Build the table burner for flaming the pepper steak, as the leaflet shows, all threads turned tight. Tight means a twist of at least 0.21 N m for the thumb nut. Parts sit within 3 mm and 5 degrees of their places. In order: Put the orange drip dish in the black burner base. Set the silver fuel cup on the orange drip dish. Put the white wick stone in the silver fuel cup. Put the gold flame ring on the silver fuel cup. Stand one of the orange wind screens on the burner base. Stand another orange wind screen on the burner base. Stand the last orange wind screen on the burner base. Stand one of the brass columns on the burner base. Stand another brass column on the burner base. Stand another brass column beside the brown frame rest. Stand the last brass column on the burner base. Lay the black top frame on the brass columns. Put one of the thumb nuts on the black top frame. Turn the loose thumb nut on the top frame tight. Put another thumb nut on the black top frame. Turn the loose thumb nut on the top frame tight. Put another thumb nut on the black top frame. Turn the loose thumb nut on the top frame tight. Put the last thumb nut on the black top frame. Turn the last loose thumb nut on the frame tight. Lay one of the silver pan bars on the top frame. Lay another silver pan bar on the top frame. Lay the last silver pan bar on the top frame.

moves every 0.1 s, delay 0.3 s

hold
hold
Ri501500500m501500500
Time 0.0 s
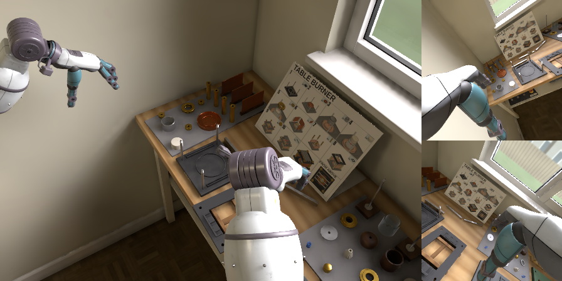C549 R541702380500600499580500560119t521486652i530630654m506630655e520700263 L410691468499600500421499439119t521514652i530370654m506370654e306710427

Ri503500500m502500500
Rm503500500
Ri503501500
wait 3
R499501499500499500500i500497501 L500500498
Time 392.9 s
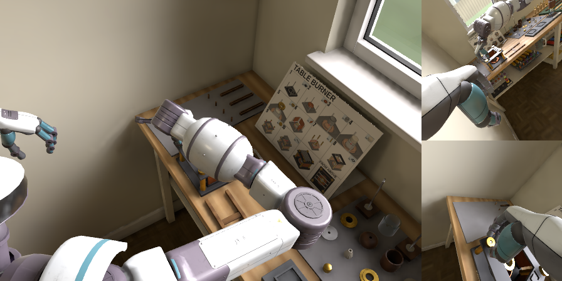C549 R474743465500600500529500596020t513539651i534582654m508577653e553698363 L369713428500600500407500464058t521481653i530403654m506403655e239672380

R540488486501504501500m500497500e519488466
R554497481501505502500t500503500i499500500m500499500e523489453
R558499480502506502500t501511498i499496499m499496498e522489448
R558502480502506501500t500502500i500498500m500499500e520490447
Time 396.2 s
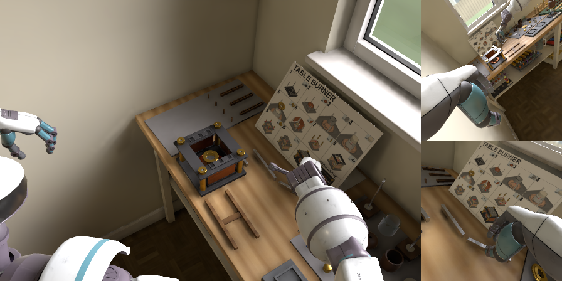C549 R573763431494599512560495579022t521537653i533579655m509579655e568678293 L369713428500600500407500464058t521481653i530403654m506403655e239672380

R500512500
R500507500
hold
hold
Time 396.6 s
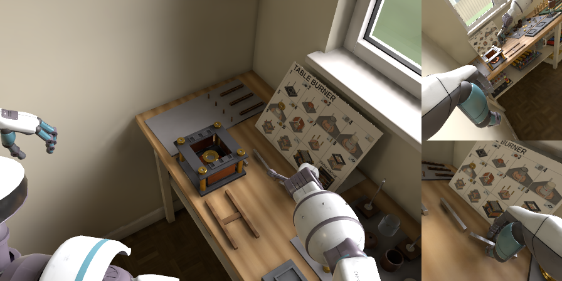C549 R573771431494599512560495579022t521537653i533579655m509579655e568680295 L369713428500600500407500464058t521481653i530403654m506403655e239672380

Rt501499500
hold
R500502500t501499500
R500499500t501499500
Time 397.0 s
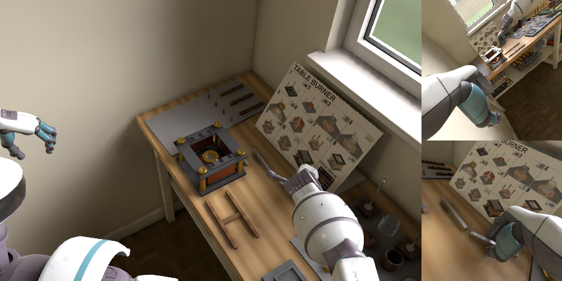C549 R573771431494599511560495579021t521538653i533579655m509579655e568680295 L369713428500600500407500464058t521481653i530403654m506403655e239672380

R500497500t500503500i500495500m500496500
Rt500504500i500494500m500495500
Ri500494500m500495500
Rt500504501i500493500m500495500
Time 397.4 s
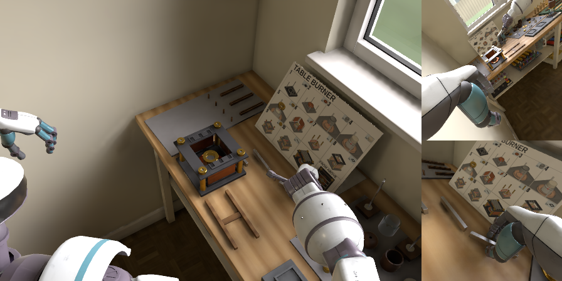C549 R573771431494599511560495579020t522537653i533578655m509578655e568680295 L369713428500600500407500464058t521481653i530403654m506403655e239673380

Rt500504501i500494500m500495500
Rt500504500i500493500m500494500
Rt500502499i500498499m500494499
Rt501509497i499495498m500497498
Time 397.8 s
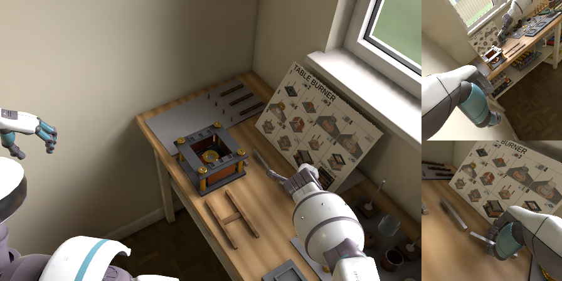C549 R573770431494599512560495579008t521542654i534571655m509572655e568680295 L369713428500600500407500464058t521481653i530403654m506403655e239672380

Rt502521493i498490496m499493496
Rt503532488i497485494m499489493
Rt504533487i497484494m499487493
Ri496484493m499486493
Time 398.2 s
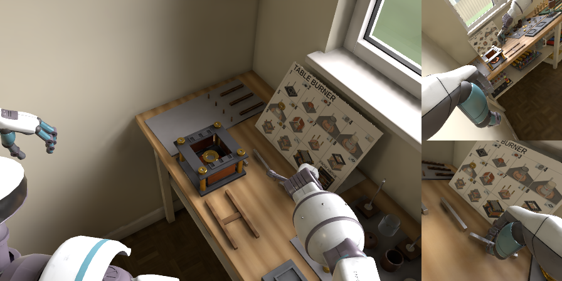C549 R573770431494599511560495579005t521543653i534568655m509569654e568680295 L369713428500600500407500464058t521481653i530403654m506403655e239672380

hold
hold
R500488500
R500475500
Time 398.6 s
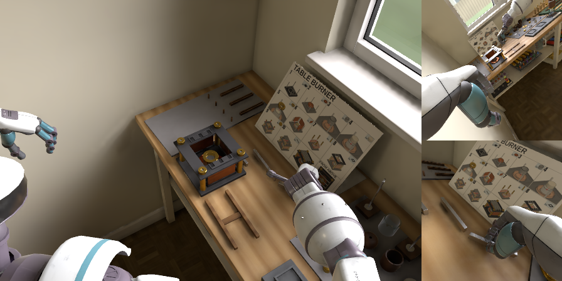C549 R573770431494599512560495579004t521545653i533568655m510569654e568680295 L369713428500600500407500464058t521481653i530403654m506403655e239672380

R501457500
R499448500
R493443503500501500500
R484447506500502500500
R470458512500504500500
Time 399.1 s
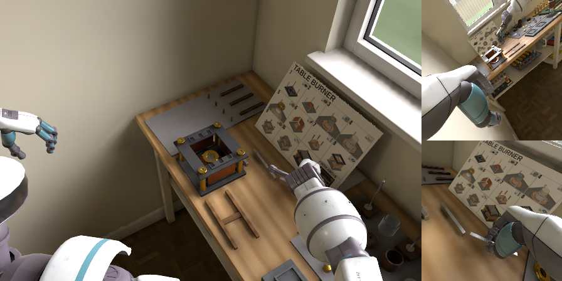C549 R574759431494599512561495579004t521545653i533568655m510569654e568676292 L370713428500600500407500464058t521481653i530403654m506403655e239672380

R458470517499506500500
R450483521499507500500
R448490523499508500500
R446494523500508500500
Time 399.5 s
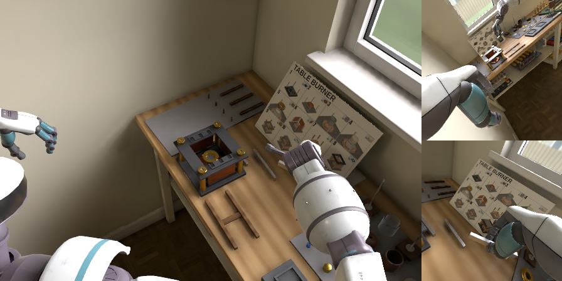C549 R565740434494599512564494577004t521545653i533568655m510569654e568677294 L369713428500600500407500464058t521481653i530403654m506403655e239672380

R446494522500508500500e498521549
R446494522500508500500e496519552
R446493522500507500500
R445494522499507500500
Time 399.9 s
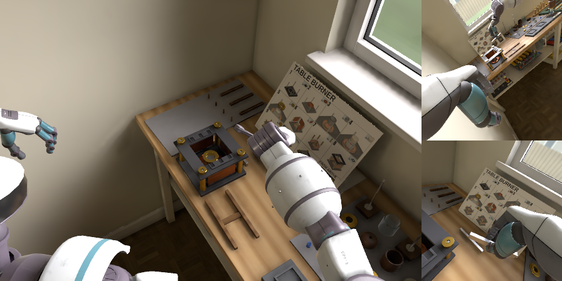C549 R545736443496599513572494569004t521545653i533568655m510569654e569685311 L369713428500600500407500464058t521481653i530403654m506403655e239672380

R446494522499508500500
R446494523499508500500
R447495522500508500500e478516562
R450500521500507499500e476514558
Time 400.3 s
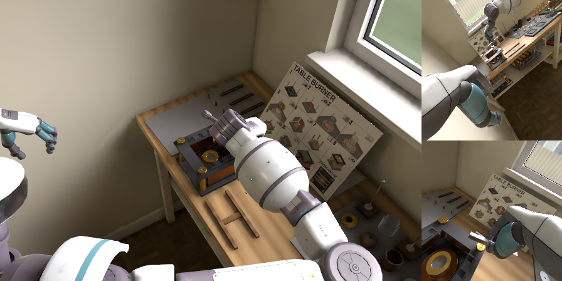C549 R524733451497599513579495561004t521545653i533568655m510569654e565693333 L369713428500600500407500464058t521481653i530403654m506403655e239673380

R457507517499506499500m497485492e477512549
R473516511
R490519504
R500515499
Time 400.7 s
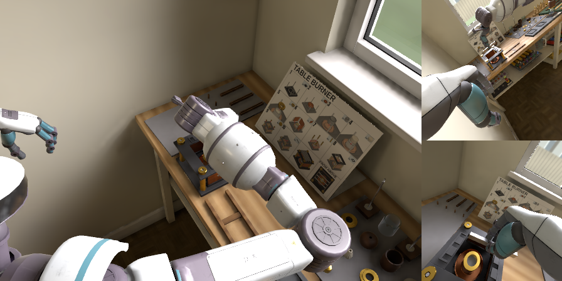C549 R503732460499599514585494553004t521545653i533568655m510569654e556700356 L369713428500600500407500464058t521481653i530403654m506403655e239672380

hold
hold
R499499500
hold
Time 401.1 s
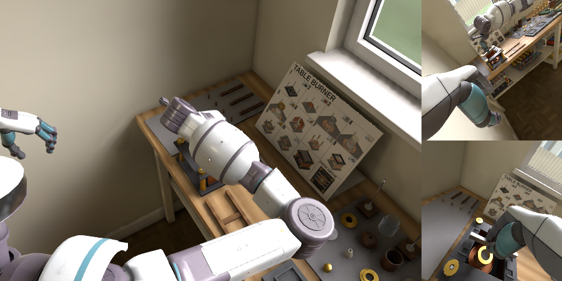C549 R499739462499599513586494551004t521545653i533568655m508569654e554702358 L370713428500600500407500464058t521481653i530403654m506403655e239672380

hold
hold
R499500499498502499500
R498501498496503498500
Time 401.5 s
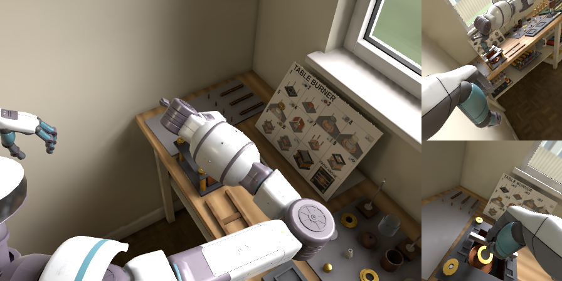C549 R499739462499599513586494551004t521545653i533568655m508569654e554702358 L369713428500600500407500464058t521481653i530403654m506403655e239672380

R497503498496503498500
R499504499
R501503500
R503502501
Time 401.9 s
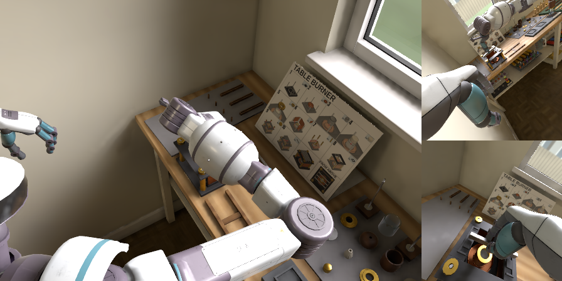C549 R499739461501600509587495549004t521545653i533568655m508569654e553703361 L369713428500600500407500464058t521481653i530403654m506403655e239672380

R502501502
R500501502
R498500502
R497501502501500500500
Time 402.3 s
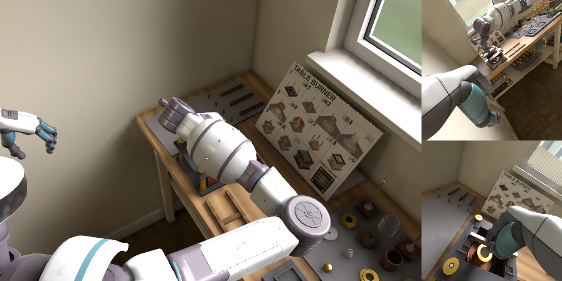C549 R499741461501600509587495548004t521545653i533568655m508569654e553703361 L369713428500600500407500464058t521481653i530403654m506403655e239672380

R498502500503500501500
R499502499503500502500
R500502500502500502500
R501501501501500501500
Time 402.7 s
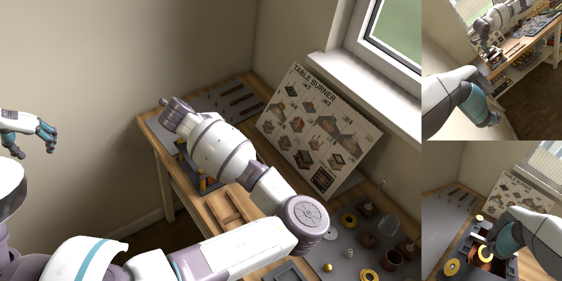C549 R499741462501600509587494548004t520545653i533568655m508569654e552704361 L369713428500600500407500464058t521481653i530403654m506403655e239672380

R501501500502500501500
R501502499
hold
hold
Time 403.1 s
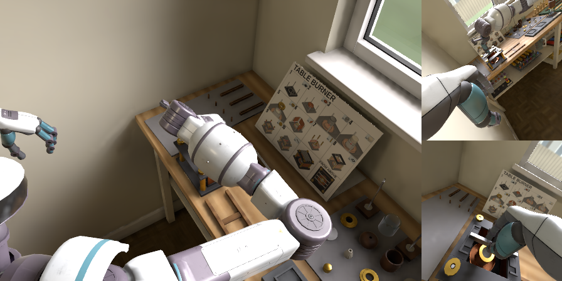C549 R499742462499599512588495548004t520545653i533568655m508569654e553704359 L369713428500600500407500464058t521481653i530403654m506403655e239672380

R500500500t504524491i498488495m500489494
Rt501508498i499496499m500496499
Rt500499500i500501500m499500500
Rm499501500
R500500500i500501500
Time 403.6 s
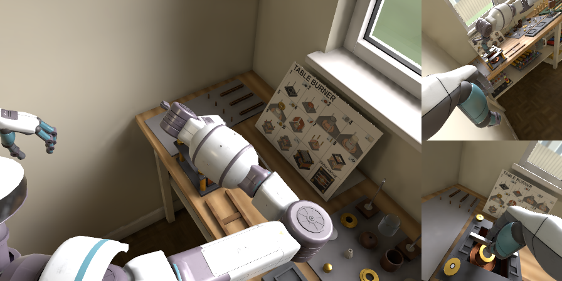C549 R499743462499599513588495548005t521544654i533569655m509570655e554705358 L369713428500600500407500464058t521481653i530403654m506403655e239672380

Rt500500499m500501500
Rt500498500i500502500m500502500
R500498500m500502499
R500489500
R502479500i500503500m500501500
R514476501t501497500i500506500m501504501e504486497
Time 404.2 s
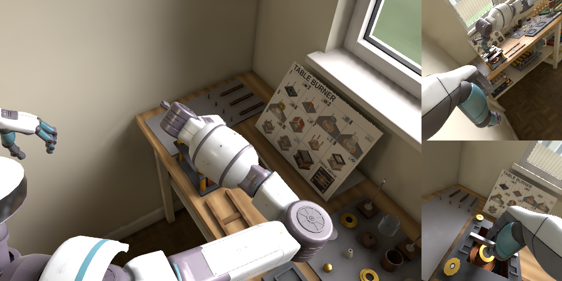C549 R499742462499599513588495548011t520541653i533572655m508572654e554705358 L369713428500600500407500464058t521481653i530403654m506403655e239672380

R529481502498501499500t501496500i500507500m501506501e508483491
R544491504497501498500
R551501505496502498500
R555507505497502498500
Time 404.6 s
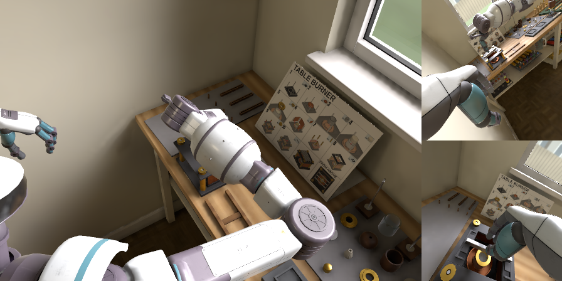C549 R504734462499599513588494548018t521538654i533577655m509576655e555700357 L369713428500600500407500464058t521481653i530403654m506403655e239672380

R554507505497502499500
R554508505497501498500e508493483
R552511505497501498500e506494486
R547522505498502498500e504499489
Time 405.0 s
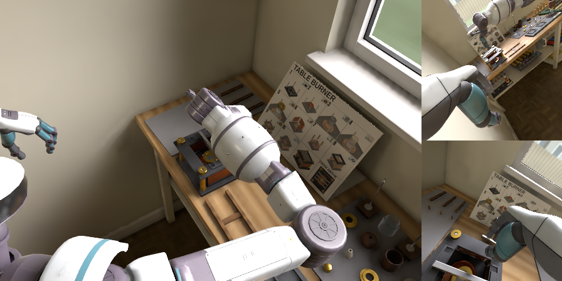C549 R525736464502600507589495546022t521537654i533579655m509579655e559698350 L369713428500600500407500464058t521481653i530403654m506403655e239673380

R538534504498502498500
R525546502
R512548502
R503542500
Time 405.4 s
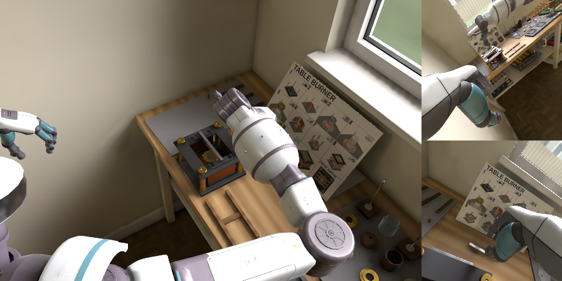C549 R544744465504600503590496544022t521537654i533579655m509579655e561697345 L369713428500600500407500464058t521481653i530403654m506403655e239673380

R499529500
R499514500
hold
hold
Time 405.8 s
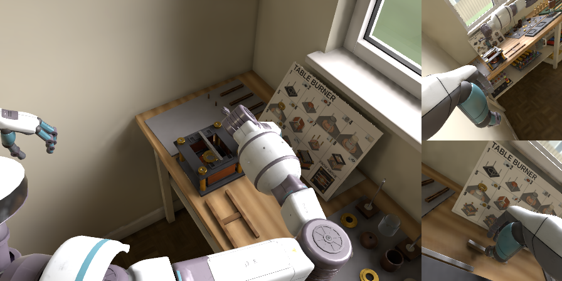C549 R547760466505600502590495544022t521537654i533579655m509579655e560703344 L369713428500600500407500464058t521481653i530403654m506403655e239673380

hold
R500508499e500499500
R499516499e500501500
R499521500
R499520500500499500500
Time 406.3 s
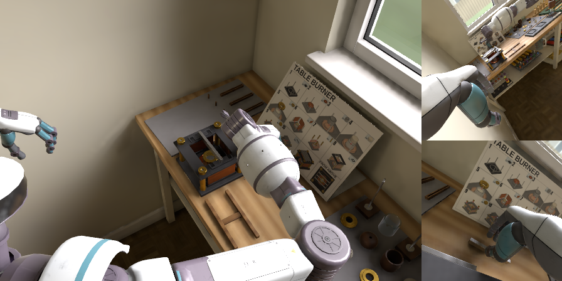C549 R547762466505600503590495544022t521537654i533579655m509579655e560703344 L369713428500600500407500464058t521481653i530403654m506403655e239672380

R500516501
R500513500
R500507500
hold
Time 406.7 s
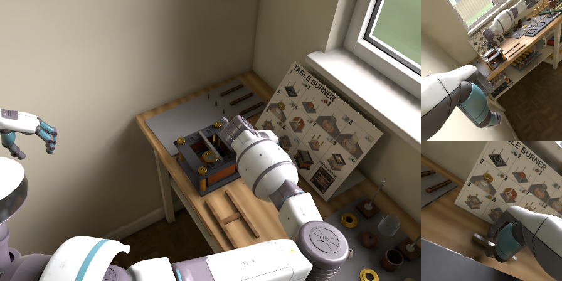C549 R547770466505600502589495545022t521537654i533579655m509579655e560705344 L369713428500600500407500464058t521481653i530403654m506403655e239673380

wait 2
R500500500
R500498500t500503500i500496500m500497500
R500497500t500506500i500493500m500494500
Rt500506500
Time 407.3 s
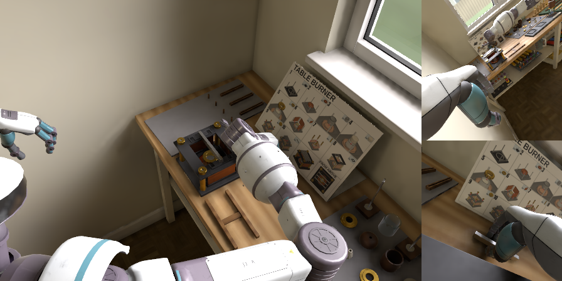C549 R547771466504600503589495545022t521537653i533579655m509579655e559706344 L369713428500600500407500464058t521481653i530403654m506403655e239673380

Rt500506500i500493500m500494500
Rt500505500i500493500m500494500
Rt500505499i500493499m500494499
Rt500506498i500495498m500497498
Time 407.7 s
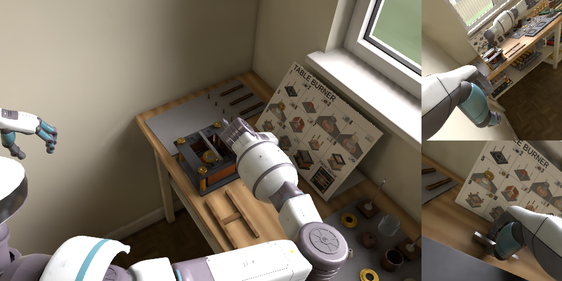C549 R547770466505600503589495545010t522542653i533573655m509574655e559705344 L369713428500600500407500464058t521481653i530403654m506403655e239673380

Rt502519494i498491496m499493496
Rt503530488i497486494m499488493
Rt504532486i497484493m499486492
Rt504532486i497483493m499485492
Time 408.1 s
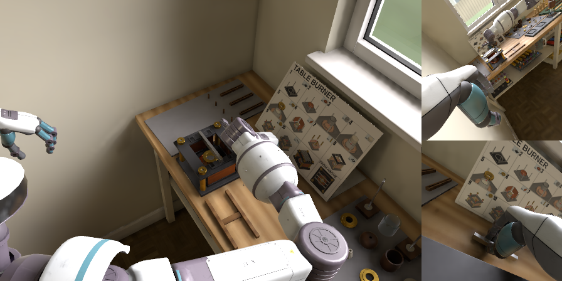C549 R547770466505600503589495545006t521543654i534569655m509570655e559705344 L369713428500600500407500464058t521481653i530403654m506403655e239673380

Rt504531487m498485493
hold
hold
R500490500
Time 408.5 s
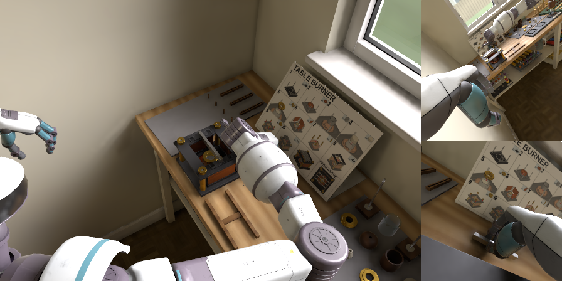C549 R547770465505600503589495545003t521545653i535569655m510570654e559705344 L369713428500600500407500464058t521481653i530403654m506403655e239673380

R500478500
R500462500
R497452500e503484501
R490448500e501483506
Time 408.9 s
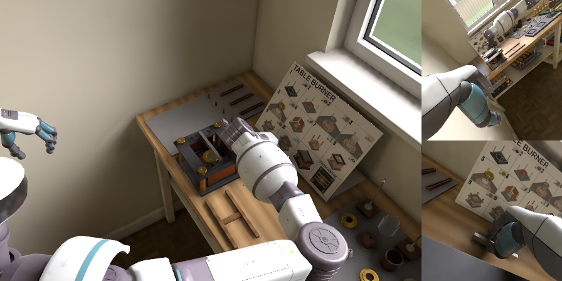C549 R547768466505600503589495545004t521545653i535569655m508570655e560704344 L369713428500600500407500464058t521481653i530403654m506403655e239673380

R480451501499499500500e499486510
R468461502499498500500e496492516
R458468503499497500500e494496520
R452476503e492500522
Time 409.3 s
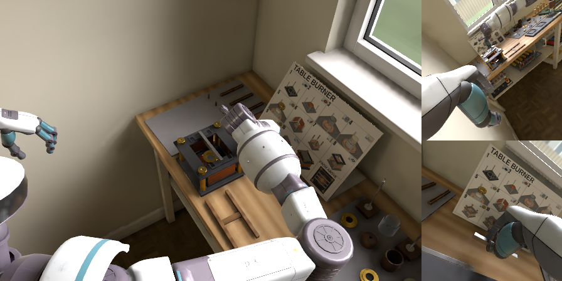C549 R545750466505600503589494545004t521545653i535569655m508570655e560699345 L369713428500600500407500464058t521481653i530403654m506403655e239672380

R449480503500497500500e489501526
R448483503500497500500e487501528
R449485503499497500500e486502529
R454491503499498500500e486503527
